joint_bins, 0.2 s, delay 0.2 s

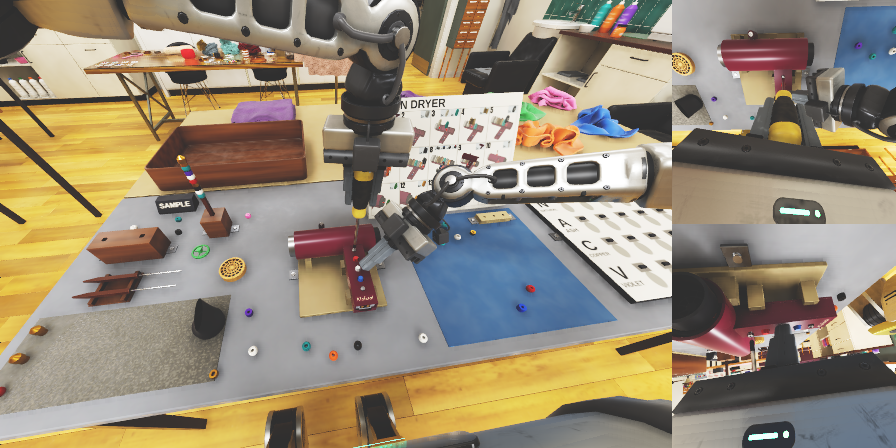R joints 93 56 -117 112 -49 44 103, 356 -106 74, -18 68 -71, -97 -25 0, 0. L joints 119 -4 -108 80 -57 77 61, 396 -90 215, 0 0 -100, -25 -97 0, 29. Torso joints 384. Base. Head -8 47. Camera 119 -11 455, 68 -9 -73, -13 -99 0

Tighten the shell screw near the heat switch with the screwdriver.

128 128 128 128 128 128 128 0 137 123 116 127 143 120 210 45 128 128 128 128 128 128
